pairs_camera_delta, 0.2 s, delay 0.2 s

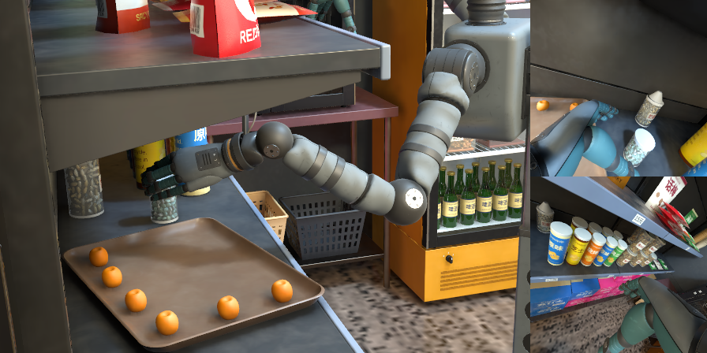R 141 -306 1731, 4 95 30, -86 -12 50, 96, tips 15 -12 123, 21 106 124, 4 106 125, -13 107 122, -28 104 102. L -159 -4 1441, -40 31 86, 89 -10 44, 96, tips 15 12 123, 21 -106 124, 4 -106 125, -13 -107 122, -28 -104 102. Camera 538, -4 -95 -30

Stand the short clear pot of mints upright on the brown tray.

R: position x=+0 y=+0 z=+0 rotation rx=+0.0 ry=+0.0 rz=+0.1 | L: position x=-2 y=+2 z=+10 thumb thumb_x=+0 thumb_y=-5 thumb_z=+1 index index_x=+0 index_y=+5 index_z=+1 middle middle_x=+0 middle_y=+5 middle_z=+0 ring ring_x=+0 ring_y=+5 ring_z=+0 little little_x=+0 little_y=+3 little_z=+2
